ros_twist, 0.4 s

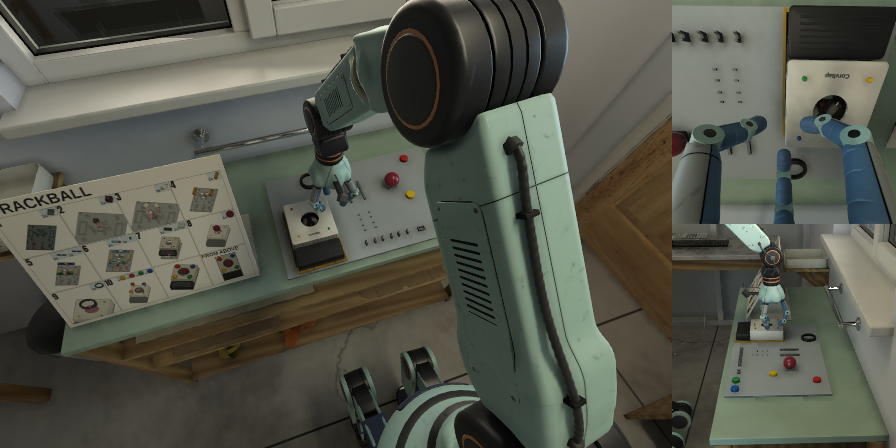R 496 64 85, 0 0 -100, 49 87 0, 43, tips 0 -31 146, 25 15 145, -25 15 145. Base. Head -17 57. Camera 46 189 698, 52 -16 -84, -30 -95 0

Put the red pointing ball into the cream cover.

twist: {linear: {x: 0.070, y: -0.240, z: -0.016}, angular: {x: 0.01, y: 0.00, z: 0.06}}
gripper: {position: 0.054}
thumb: {thumb_x: 0.000, thumb_y: 0.000, thumb_z: 0.000}
index: {index_x: 0.000, index_y: 0.000, index_z: 0.000}
middle: {middle_x: 0.000, middle_y: 0.000, middle_z: 0.000}
cmd_vel: {linear: {x: 0.000, y: 0.000}, angular: {z: 0.000}}
head: {pan: 0.00, tilt: 0.00}
